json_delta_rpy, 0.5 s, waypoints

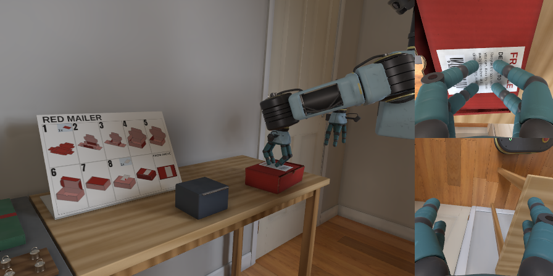R 337 -308 141, 0 1 -100, 0 100 1, 112, tips 19 -66 131, 19 66 131, -19 67 131, -19 -66 131. L 455 29 77, 7 0 -100, 100 2 7, 18, tips 19 19 130, 19 -14 129, -19 -15 129, -19 19 130. Base. Camera -44 1030 361, 64 -74 -18, -75 -66 4

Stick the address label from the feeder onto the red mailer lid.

{"right": {"position": {"x": 0.7, "y": 0.1, "z": -0.2}, "rotation": {"roll": -0.1, "pitch": 0.0, "yaw": 0.0}, "thumb": {"thumb_x": 0.0, "thumb_y": 0.0, "thumb_z": -0.1}, "index": {"index_x": 0.0, "index_y": -0.1, "index_z": 0.1}, "middle": {"middle_x": 0.0, "middle_y": -0.1, "middle_z": 0.1}, "ring": {"ring_x": 0.0, "ring_y": 0.3, "ring_z": 0.1}}, "left": {"position": {"x": -0.5, "y": 1.0, "z": -3.8}, "rotation": {"roll": 0.1, "pitch": 0.1, "yaw": 0.0}, "grip": 0.93, "thumb": {"thumb_x": 0.0, "thumb_y": 26.7, "thumb_z": 0.8}, "index": {"index_x": 0.0, "index_y": -54.1, "index_z": -3.0}, "middle": {"middle_x": 0.0, "middle_y": -52.3, "middle_z": -2.8}, "ring": {"ring_x": 0.0, "ring_y": 27.1, "ring_z": 0.8}}, "base": {"forward": 0.2, "left": -0.7, "turn_left": 0.0}}
